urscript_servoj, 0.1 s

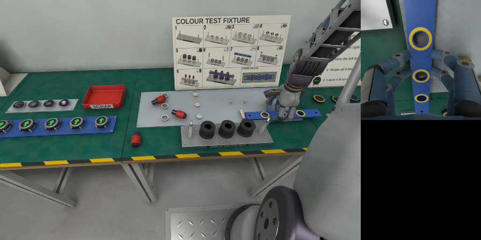R joints 29 36 116 -7 26 -20, 731 -256 20, 3 -7 -100, 100 -5 3, 33, tips 18 -24 146, 18 25 146, -18 25 146, -18 -25 146. Torso joints 384. Base. Head -4 51. Camera 298 185 546, 63 -4 -78, -7 -100 0
servoj([0.5029, 0.6197, 2.0224, -0.1163, 0.4458, -0.3493])
rq_move(188)
set_thumb([0.018, -0.024, 0.146])
set_index([0.018, 0.025, 0.146])
set_middle([-0.018, 0.025, 0.146])
set_ring([-0.018, -0.025, 0.146])
set_torso([0.384])
set_base([0.000, 0.000, 0.0000])
set_head([-0.0662, 0.8873])

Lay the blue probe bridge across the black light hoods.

servoj([0.5025, 0.6050, 2.0231, -0.1155, 0.4589, -0.3508])
rq_move(218)
set_thumb([0.018, 0.008, 0.130])
set_index([0.018, -0.020, 0.121])
set_middle([-0.018, -0.020, 0.121])
set_ring([-0.018, 0.019, 0.121])
